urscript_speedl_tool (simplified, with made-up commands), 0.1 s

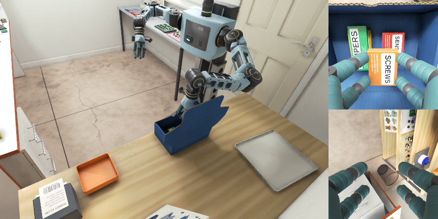R -139 561 1176, 2 82 -57, 39 -53 -75, 40, tips 19 -28 131, 19 28 131, -19 27 131, -19 -28 131. L 147 608 642, 0 100 2, 86 -2 52, 33, tips 19 24 130, 19 -26 131, -19 -25 131, -19 24 130. Base. Camera 1513, 4 66 75, 100 -5 0

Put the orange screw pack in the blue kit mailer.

right: speedl(in_tool([0.000, 0.000, 0.000, 0.00, 0.00, 0.00]), a=5)
right: rq_move(164)
right: set_thumb([0.000, 0.000, 0.000])
right: set_index([0.000, 0.000, 0.000])
right: set_middle([0.000, 0.000, 0.000])
right: set_ring([0.000, 0.000, 0.000])
left: speedl(in_tool([-0.004, -0.076, 0.138, 0.00, 0.00, 0.00]), a=5)
left: rq_move(214)
left: set_thumb([0.000, 0.000, 0.000])
left: set_index([0.000, 0.000, 0.000])
left: set_middle([0.000, 0.000, 0.000])
left: set_ring([0.000, 0.000, 0.000])
set_base([0.000, 0.000, 0.00])
